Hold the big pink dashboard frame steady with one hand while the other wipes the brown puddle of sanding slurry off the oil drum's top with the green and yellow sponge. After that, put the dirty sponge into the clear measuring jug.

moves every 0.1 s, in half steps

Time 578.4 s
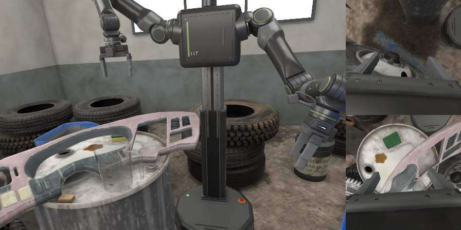C519 R437540496500600500597500477110e418441552 L580592388457590495536522591110e618556461

R500498504 L501498503
hold
R499502508
R493510512499500502500
R487518514
R484526517499500502500
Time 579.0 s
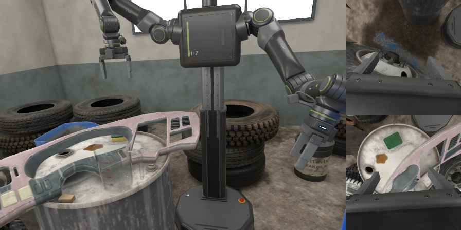C519 R435542497500600500597500477110e414446554 L580592388457590495536522591110e618556461

R480532520498502504500
R480538522498504505500
R478542521494506508500
R477546518492506509500e465592539
R478548515490510509500e470600544
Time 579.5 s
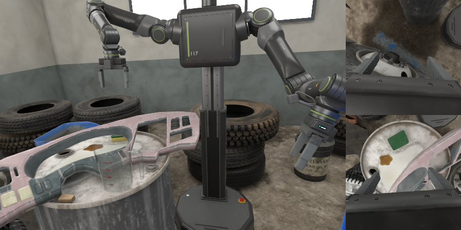C519 R429554501494600496596504473110e405466563 L580592388457590495536522591110e618556461

R479548513487514510500e480602541
R480546511486516511500e486606542
R483542508484518511500e494610539
R487538505484520511500e504612541
R489534504484522511500e510610537
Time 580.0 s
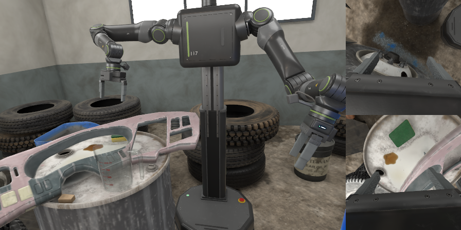C519 R424568502483597484590508457110e402494574 L580592388457590495536522591110e618556461

R494528504483522510500e516600533
R494522504485522509500e520588529
R496518505489520506500e519574521
R498514504491516505500
R498508504494510504500
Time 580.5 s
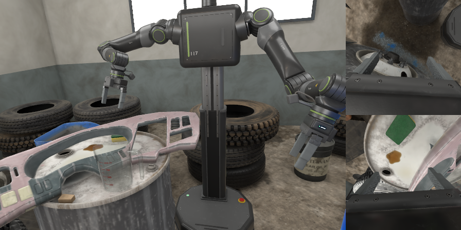C519 R422574502473593477579508439110e407515581 L580592388457590495536522591110e618556461

R501502503495506502500
hold
hold
hold
hold
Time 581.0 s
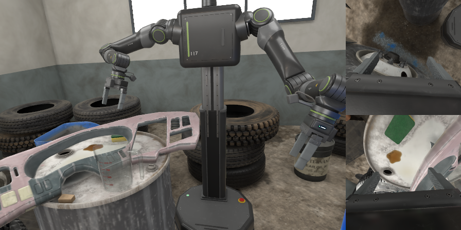C519 R422575502471593476577507437110e408517582 L580592388457590495536522591110e618556461

hold
R502496505
hold
hold
hold
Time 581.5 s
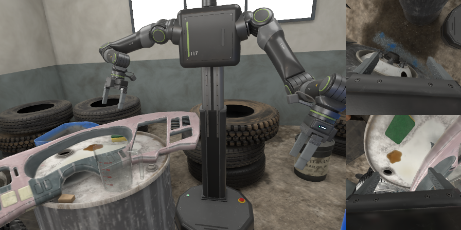C519 R422575503471593476577507437110e408516582 L580592388457590495536522591110e618556461

L497502512
R501498503500502500500 L490506524500500500460
R502500505499504502500 L478510541504498502460
R504502506499504502476 L468512554508496501460
R505502504500504500500 L465516561514494502460
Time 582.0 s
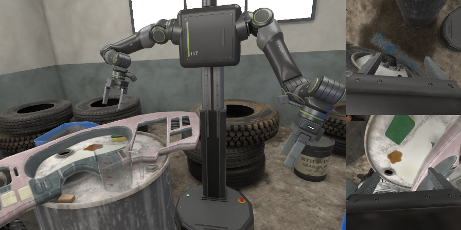C519 R422575503470592476576508435110e409519583 L575594396457590497534520592090e617562466

R505502504500506500500 L467514560523492503500
R504506506497508501500 L473512552528490506500
R506506507497508501500 L476510544531488505500
R509508508499508502500 L480508541533486506500
R509508508498510504500 L482508540533486506500
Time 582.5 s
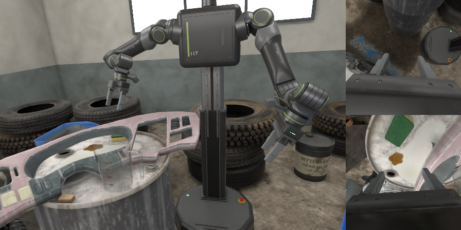C519 R423577504468592477571507430086e413528584 L567598409453587515524496597065e612565470

R509508508497512501500 L482508542533486506500
R509510508497512501500 L482506542533486506500
R508510508497512501500 L482506540533486506500
R508510508497512503500 L483508538533486506500
R509510508498512504500 L483508538533488506500
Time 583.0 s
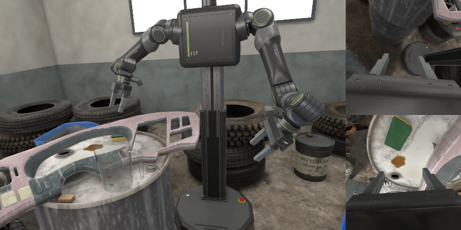C519 R425581506464591479562506422086e420541586 L561600420446576535511466593065e610567472

R509510508499514502500 L482506540533488506500
R508510508497514501500 L482506540533486506500
R509510510497512501500 L483508538533486506500
R509510510497512501500 L481506538533486506500
R509510508498512504500 L481506538533486506500
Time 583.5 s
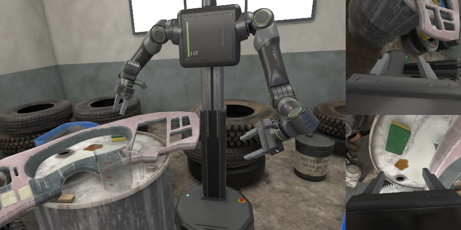C519 R427584508461590482552505415086e430551586 L556602431437560549502438579065e608569475

R508510508498512504500 L483506538533486506500
R508510508497512501500 L484506537533486506500
R509510508497512501500 L484506537533486506500
R509510508497512503500 L483506538533486506500
R509510508497512503500 L484506537533488506500
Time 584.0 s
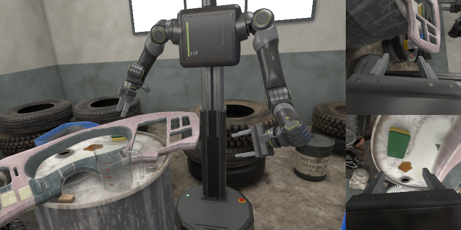C519 R429587509457589485542504409086e441561586 L550604441427540556496416555065e607573482

R509510508499512502500 L485508535533488506500
R508512508499512502500 L483506534533486506500
R508512508497512501500 L482506536531486505500
R509510510497512501500 L485506535531486505500
R509510510497512503500 L485508535533486504500
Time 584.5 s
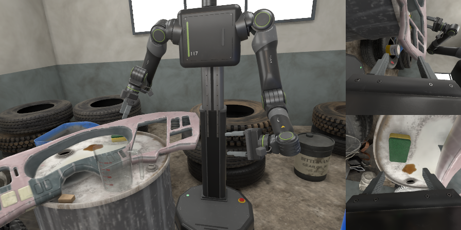C519 R431591511454588488531503405086e451567586 L545606451418519555495403526065e606576490

R509510508497512503500 L483508534533486506500
R509510508497512501500 L484506532533486506500
R508510508499512502500 L486506533533486506500
R508510508499512502500 L484506532533486506500
R508508506497510501500 L484506532533486506500
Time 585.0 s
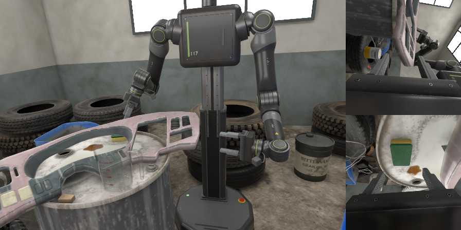C519 R434594513452587492519502402086e462571586 L541609460411498546498400493065e604580500

R507506505497508501500 L484506532531488505500
R507506505497508501500 L484508532531488505500
R504506506499506502500 L483508530533486506500
R505504504499504502500 L483506528529486504500
R505502504499504502500 L488506523524490504500
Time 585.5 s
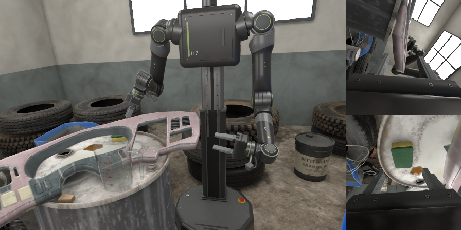C519 R435596514450587494513500401086e468573586 L536611468406483531505407464065e601582512

R503502503 L493504516518494504500
R502500501500502500500 L495502511510496502500
R502500501 L499500506504498500500
hold
hold
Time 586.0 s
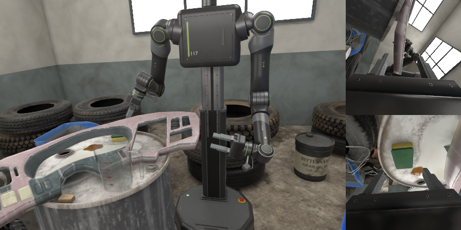C519 R435596514450586495511500401086e469574585 L534612470406479526508411455065e600582515

hold
hold
hold
hold
L501498503
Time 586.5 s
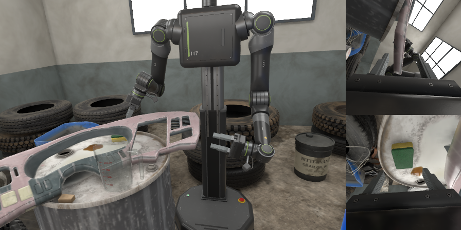C519 R435596514450586495511500401086e469574585 L534612470406479526508411455065e600582515

hold
hold
hold
R497510501 L489500504
R489524500 L475500507
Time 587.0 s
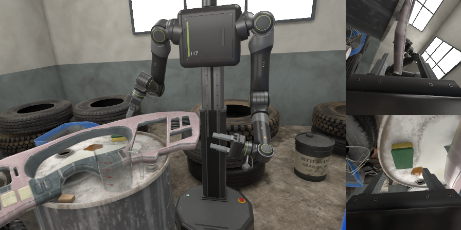C519 R435597514450586495511500401086e469574586 L533612471406479526508411455065e599583515

R480544500498498499500 L455500513
R476558500 L438500517
R480560500 L438496517
R485554500 L445494515
R491544500 L458494512
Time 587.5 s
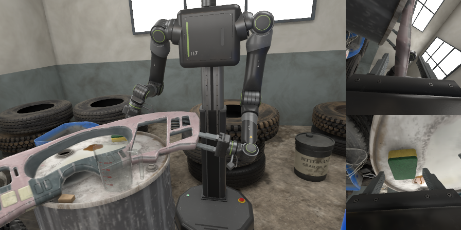C519 R429612514450587494512500401086e468572589 L518611474406479526508411455065e589582517

R497536501500500500483 L467492510500498500474
R500524500 L479492508
R500514500 L488496508
R502506501 L494498504
hold
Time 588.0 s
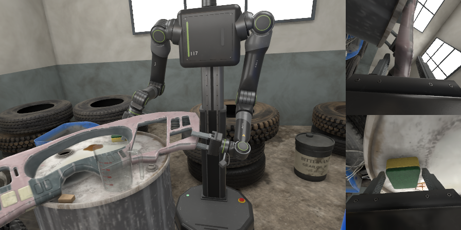C519 R428619514451587494512500401077e470572588 L512610476406479525508411455052e585581519

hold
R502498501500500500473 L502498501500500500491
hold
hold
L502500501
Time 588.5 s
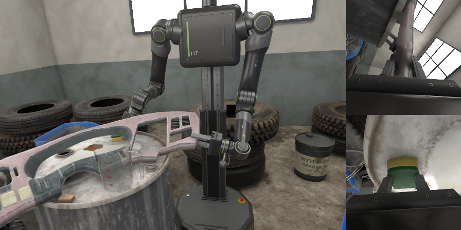C519 R428619514451587494512500401044e470572588 L512610476406478525508411455033e585581519

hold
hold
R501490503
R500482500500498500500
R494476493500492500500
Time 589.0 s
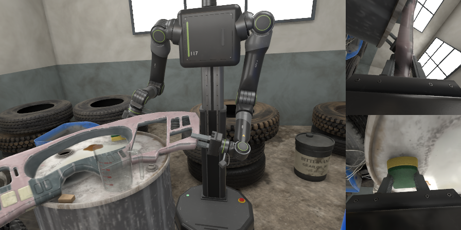C519 R428617514451587494512500401044e468572589 L512610476406478525509411455033e585581519

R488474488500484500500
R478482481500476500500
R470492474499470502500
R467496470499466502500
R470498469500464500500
